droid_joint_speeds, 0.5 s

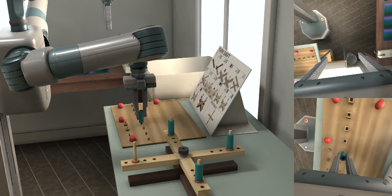R joints 103 18 -109 115 -85 71 4, 493 -18 55, 0 0 -100, 100 1 0, 21. L joints 2 118 13 103 121 -97 18, 425 542 344, 0 0 -100, 0 100 0, 128. Torso joints 624. Base. Camera 267 -1494 673, 16 93 -34, 98 -18 -4

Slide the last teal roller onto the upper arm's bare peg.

[0.21, 0.50, 0.01, 0.35, 0.13, 0.10, -0.18, 0.92, 0.00, 0.00, 0.00, 0.00, 0.00, 0.00, 0.00, 0.00, -0.001, 0.000, 0.000, 0.000]
